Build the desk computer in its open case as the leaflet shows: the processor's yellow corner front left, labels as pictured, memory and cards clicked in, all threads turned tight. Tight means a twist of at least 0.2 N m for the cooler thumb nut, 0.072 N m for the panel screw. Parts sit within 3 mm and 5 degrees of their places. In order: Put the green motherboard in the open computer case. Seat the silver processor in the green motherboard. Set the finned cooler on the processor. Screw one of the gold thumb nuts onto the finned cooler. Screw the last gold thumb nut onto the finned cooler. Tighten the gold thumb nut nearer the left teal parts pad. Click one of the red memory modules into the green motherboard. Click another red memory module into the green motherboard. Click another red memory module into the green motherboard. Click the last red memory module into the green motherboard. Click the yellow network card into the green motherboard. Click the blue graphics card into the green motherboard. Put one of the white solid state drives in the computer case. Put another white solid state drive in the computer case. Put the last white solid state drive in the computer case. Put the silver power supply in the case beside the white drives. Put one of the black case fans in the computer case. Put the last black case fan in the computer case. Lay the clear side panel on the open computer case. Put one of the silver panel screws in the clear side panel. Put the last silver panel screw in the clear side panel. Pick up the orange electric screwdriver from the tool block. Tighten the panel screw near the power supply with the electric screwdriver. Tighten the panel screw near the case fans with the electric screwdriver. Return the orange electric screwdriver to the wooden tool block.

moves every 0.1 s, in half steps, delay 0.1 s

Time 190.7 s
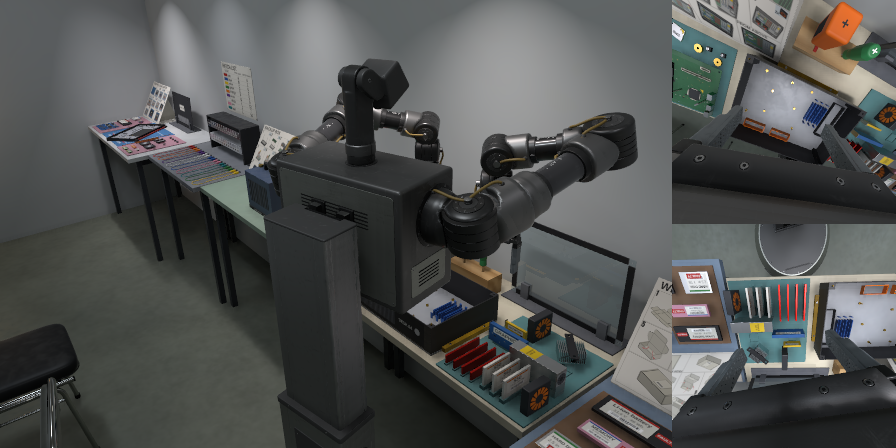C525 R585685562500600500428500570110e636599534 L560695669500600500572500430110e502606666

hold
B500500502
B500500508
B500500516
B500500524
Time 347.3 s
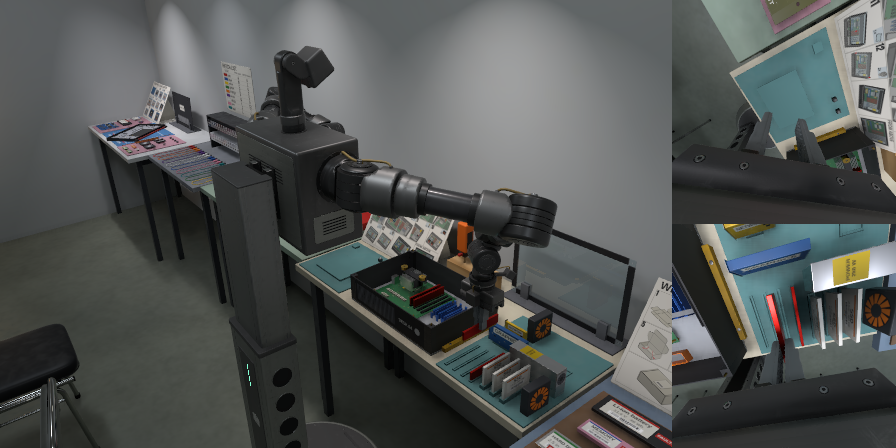C525 R580733565500600500557500418005e590632514 L482713726500600500600500492033e437616756

R479500585
R471500615
R467500632e533514649
R467502636e522512654
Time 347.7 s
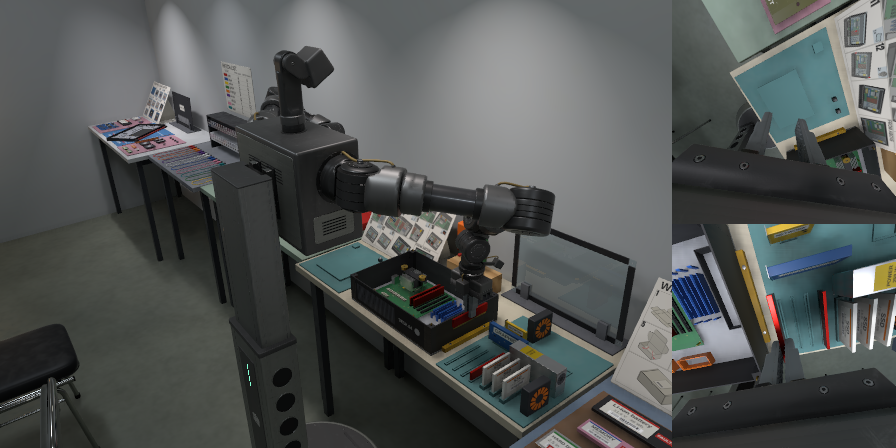C525 R575734586500600500557500418005e596635537 L482713726500600500600500492033e437616756

R468512635e507518651
R466526631500502500500e493530644
R468536628e480536638
R468540628e470538631
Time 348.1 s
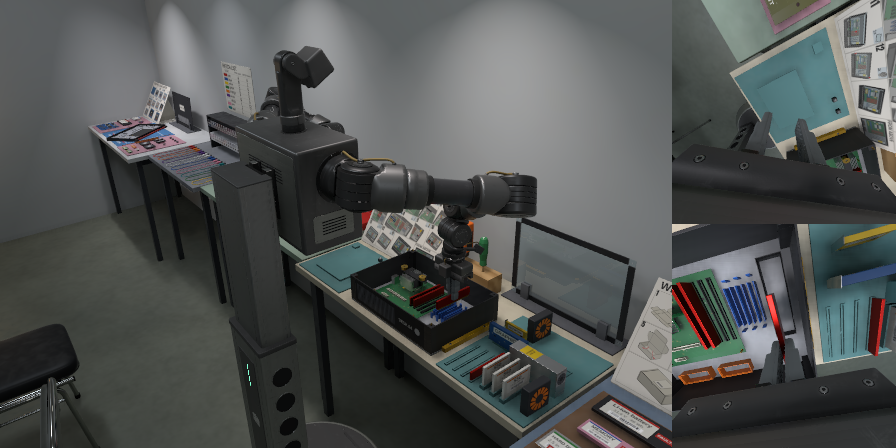C525 R568738612500600499556500417005e595640567 L482713726500600500600500492033e437616756

R468542630e461538623
R470544624e452538615
R473550605e450538596
R479554578
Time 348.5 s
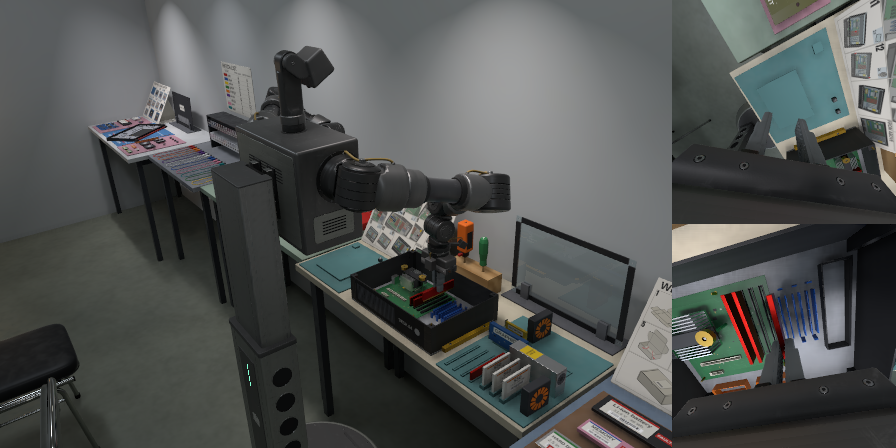C525 R563746635500600499556500417005e589646586 L482713726500600500600500492033e437616756

R491550542
R501540513
R504524498
hold
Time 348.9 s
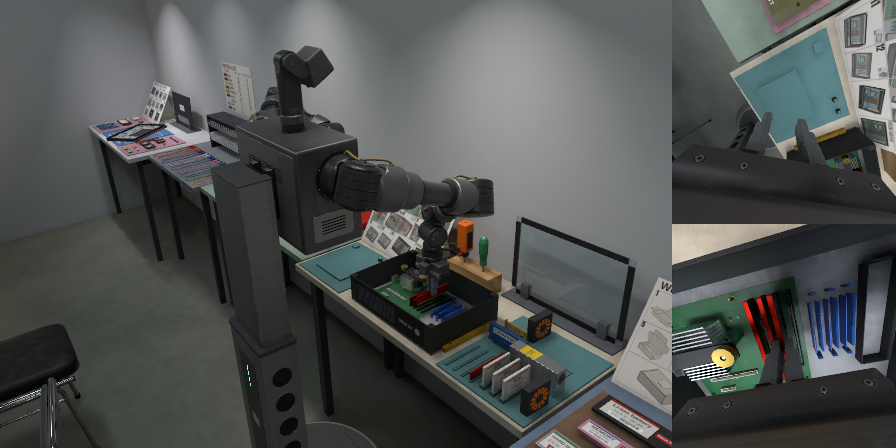C525 R561756643500600500556500417005e581653596 L482713726500600500600500492033e437616756

hold
hold
hold
R499506497
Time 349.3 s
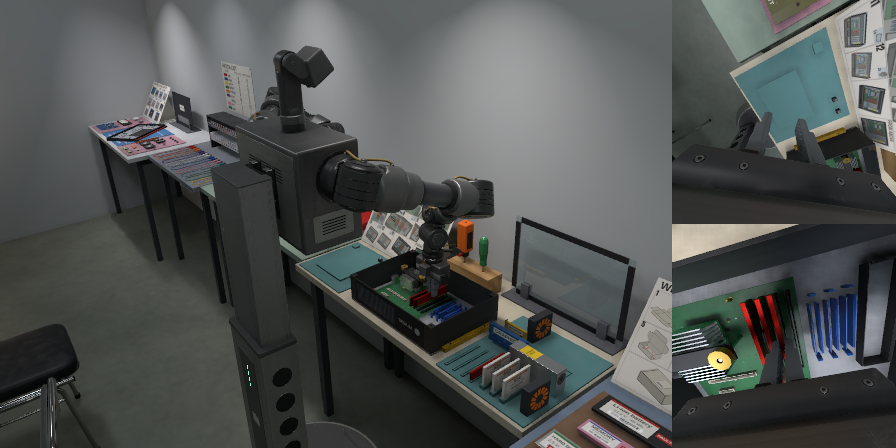C525 R561756643500600500556500417005e581654596 L482713726500600500600500492033e437616756

R499512497
R499514497
R500512500
R500512500
